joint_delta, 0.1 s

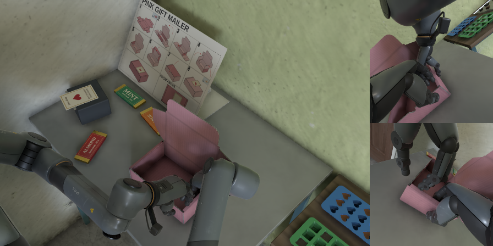R joints 32 31 -28 88 74 -81 -58, 561 -116 30, 0 0 -100, -2 100 0, 3, tips 16 37 122, 24 56 123, 6 58 122, -14 61 120. L joints 36 12 -71 104 -8 -92 79, 477 -108 84, 16 0 -99, -99 3 -16, 29, tips 17 -24 123, 26 -69 125, 6 -70 125, -15 -70 121. Torso joints 669. Base. Camera 137 -507 1024, 44 49 -75, 74 -68 0

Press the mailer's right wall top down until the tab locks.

R501496496486500503493497t504520492i499488495m500492496r500499500 L497500497489499511503499t500500500i500499500m500500500r500500500 B500500500
